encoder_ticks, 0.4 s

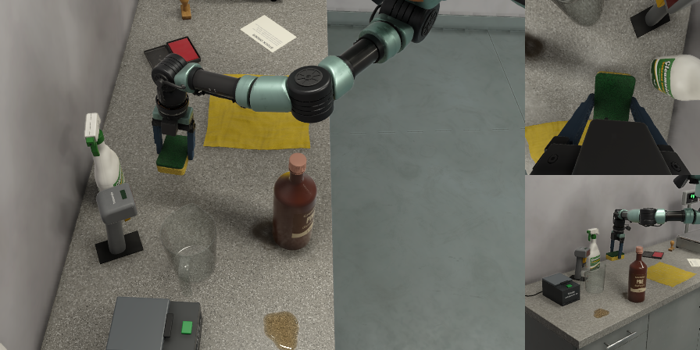R joints 11 89 101 81 93 76 70, 383 -395 144, 6 -5 -100, 29 -96 7, 63. Torso joints 744. Camera 1073 179 1217, -54 -27 -80, -45 89 0
2175,3060,3195,2967,3106,2917,2849,63,744

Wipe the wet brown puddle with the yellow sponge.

2005,3123,3158,3081,3053,2960,2939,27,744
